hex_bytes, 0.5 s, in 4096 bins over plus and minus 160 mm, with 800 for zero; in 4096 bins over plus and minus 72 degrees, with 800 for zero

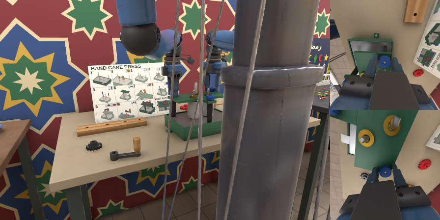R 216 182 930, 0 100 0, -78 0 62, 42. L 31 182 852, 1 100 0, -26 0 97, 42. Base. Camera 337, -1 29 96, 100 2 0

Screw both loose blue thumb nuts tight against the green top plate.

80080080A7FF806380BCD8027F77FE7FC804381BD1800800800
